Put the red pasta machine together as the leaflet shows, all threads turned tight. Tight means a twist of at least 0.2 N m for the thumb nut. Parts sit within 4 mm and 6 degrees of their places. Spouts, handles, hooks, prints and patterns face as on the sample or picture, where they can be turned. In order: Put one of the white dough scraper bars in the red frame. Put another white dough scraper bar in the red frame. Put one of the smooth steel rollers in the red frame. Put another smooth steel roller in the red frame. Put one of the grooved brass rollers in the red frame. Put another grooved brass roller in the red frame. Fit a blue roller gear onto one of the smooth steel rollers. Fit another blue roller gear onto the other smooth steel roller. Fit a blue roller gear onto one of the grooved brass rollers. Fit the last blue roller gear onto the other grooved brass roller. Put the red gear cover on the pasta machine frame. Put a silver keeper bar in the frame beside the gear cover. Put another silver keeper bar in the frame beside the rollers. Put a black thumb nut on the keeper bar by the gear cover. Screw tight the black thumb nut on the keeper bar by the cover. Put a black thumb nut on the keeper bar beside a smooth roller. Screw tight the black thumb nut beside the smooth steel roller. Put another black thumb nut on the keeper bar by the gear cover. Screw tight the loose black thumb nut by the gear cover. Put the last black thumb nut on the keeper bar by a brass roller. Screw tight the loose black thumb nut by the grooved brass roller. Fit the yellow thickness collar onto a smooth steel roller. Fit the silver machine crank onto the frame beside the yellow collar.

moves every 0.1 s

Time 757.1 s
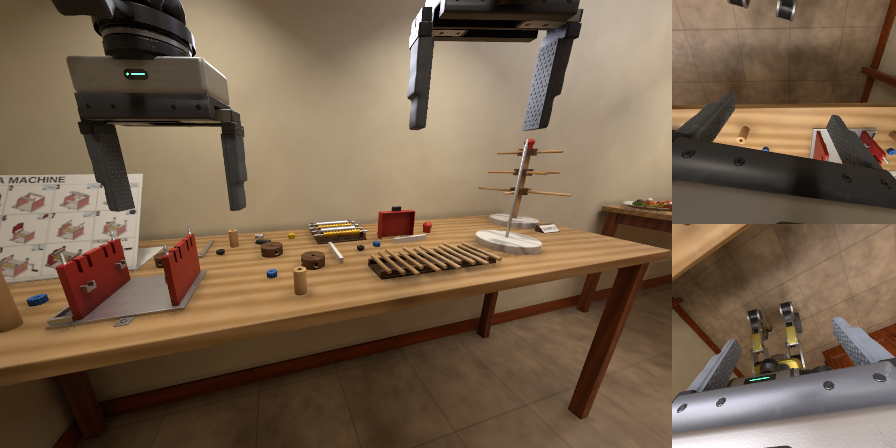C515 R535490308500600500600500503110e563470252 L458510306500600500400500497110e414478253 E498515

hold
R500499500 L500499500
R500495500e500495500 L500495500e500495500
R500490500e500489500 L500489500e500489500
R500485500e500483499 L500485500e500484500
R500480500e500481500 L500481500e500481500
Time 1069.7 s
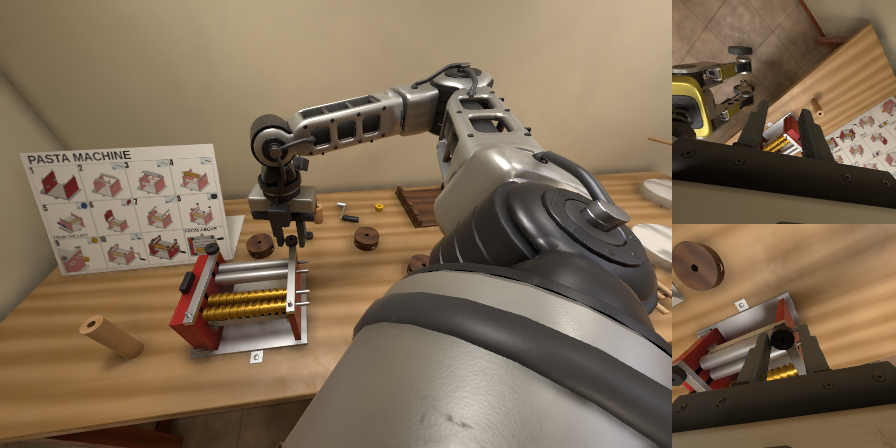C542 R476585329500600500600500505034e546521346 L403515233500600500433500574037e403489167 E448542

R500500500500443500500
R500500500500443500500
R500500500501443500500e500499500
R500500500501444500500
R500500500500447500466
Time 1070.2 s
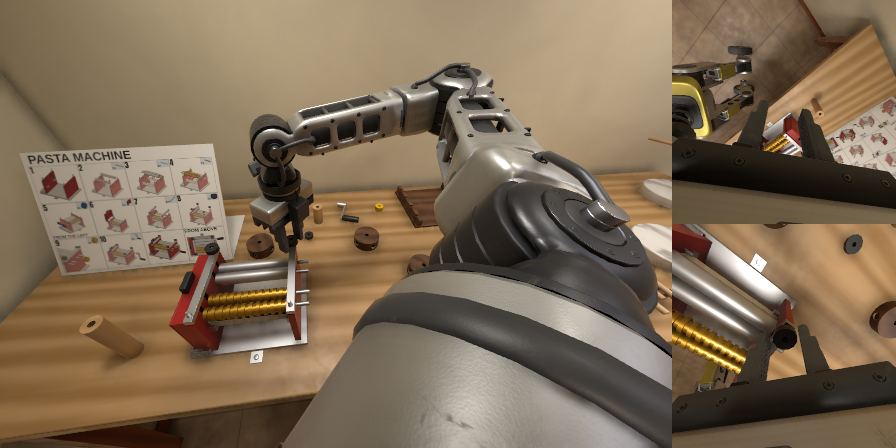C542 R476584329500600500546500589034e546521346 L403515233500600500433500574037e403489167 E448542

R500500501500466500500
R499500499499490500500
R499500499500520500500
R499500499500544500500e499496500
R499500499499555501500
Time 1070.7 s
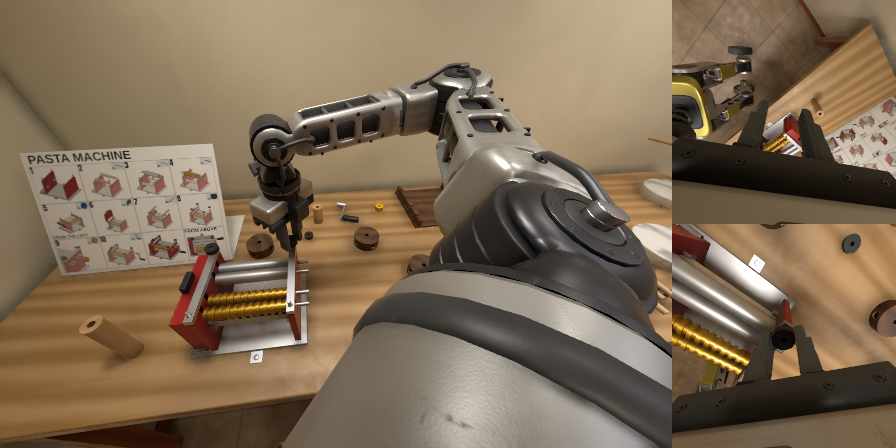C542 R476584330500600500564500577025e546521346 L403515233500600500433500574037e403489167 E448542

R499500499499558501500
R500500499500558500500
R500500499500557500500
R500500499499557501500e500498499
R500500500499557501500
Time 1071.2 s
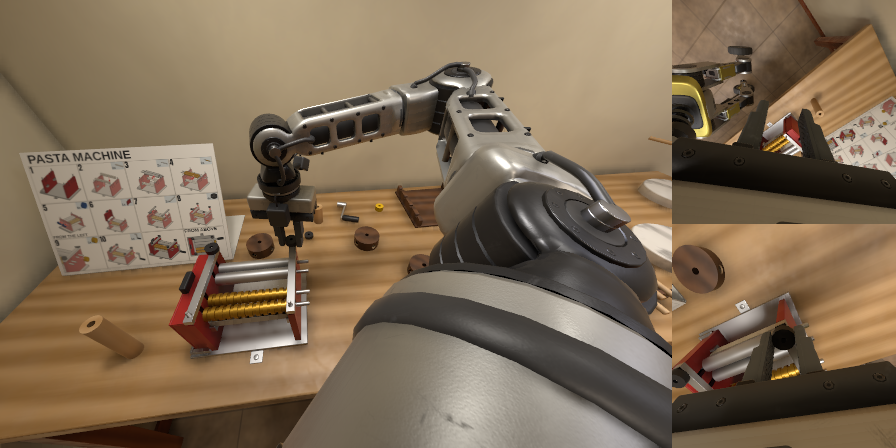C542 R476584329500600500598500481025e546521346 L403515233500600500433500574037e403489167 E448542

R500500500500557500500
R501500500500557500500
R501500499500557500500e501498500
R501500499500557500500
R501500499500557500500
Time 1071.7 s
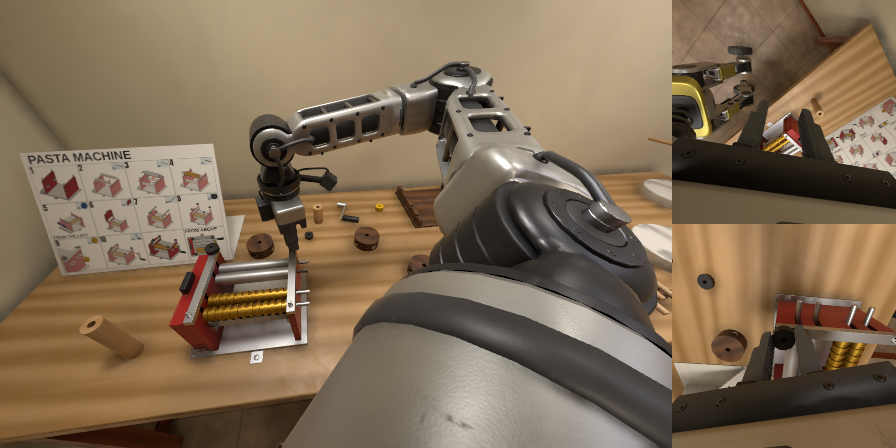C542 R476585330500600500542500409025e546521346 L403515233500600500433500574037e403489167 E448542

R502500499500557500500
R502500499500557500500e500497499
R502500498500557500500
R502500498499557500500
R502500498499557500500
